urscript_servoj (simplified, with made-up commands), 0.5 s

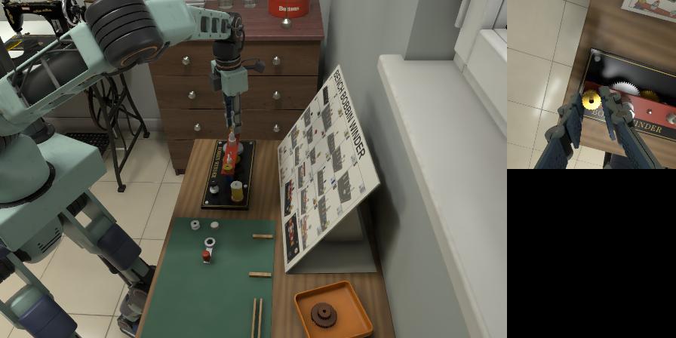R joints -21 59 65 93 -57 67 -135, 283 472 885, -1 1 -100, 82 -57 -1, 24. Torso joints 334. Base. Camera 766 -279 1512, -37 65 -67, 89 46 -4
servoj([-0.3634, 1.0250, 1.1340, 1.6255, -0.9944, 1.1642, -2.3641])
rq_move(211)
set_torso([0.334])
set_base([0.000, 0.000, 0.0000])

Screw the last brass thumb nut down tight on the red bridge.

servoj([-0.3753, 1.0334, 1.1184, 1.6261, -1.0077, 1.1558, -2.3547])
rq_move(255)
